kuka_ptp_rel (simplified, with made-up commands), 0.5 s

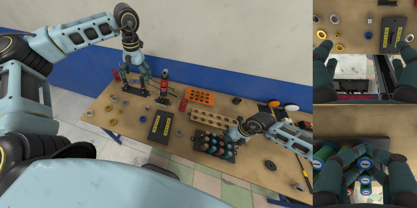R joints 74 67 -102 108 -105 67 -44, 416 -298 857, 0 0 -100, -2 -100 0, 0, tips 19 -4 131, 19 7 131, -19 6 131, -19 -5 131. L joints 105 55 -92 102 -80 98 -42, 470 238 1117, 0 0 -100, 0 -100 0, 105, tips 19 60 131, 19 -61 131, -19 -61 131, -19 61 131. Torso joints 757. Base. Camera 123 23 1447, 55 19 -81, 32 -95 0

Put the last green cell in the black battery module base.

R: PTP_REL {A1 1.86, A2 1.56, A3 1.26, A4 2.30, A5 1.36, A6 2.76, A7 -0.06}
R: GRIP(14.7)
R: SET_thumb({thumb_x -0.9, thumb_y -16.3, thumb_z 4.2})
R: SET_index({index_x 0.0, index_y 19.1, index_z 6.8})
R: SET_middle({middle_x 0.0, middle_y 20.2, middle_z 5.6})
R: SET_ring({ring_x 0.0, ring_y -19.1, ring_z 6.0})
L: PTP_REL {A1 0.52, A2 -0.08, A3 0.43, A4 -0.40, A5 0.44, A6 0.81, A7 -0.19}
L: GRIP(64.8)
L: SET_thumb({thumb_x 0.0, thumb_y -15.5, thumb_z 0.3})
L: SET_index({index_x 0.0, index_y 14.1, index_z 0.4})
L: SET_middle({middle_x 0.0, middle_y 14.1, middle_z 0.4})
L: SET_ring({ring_x 0.0, ring_y -14.1, ring_z 0.4})
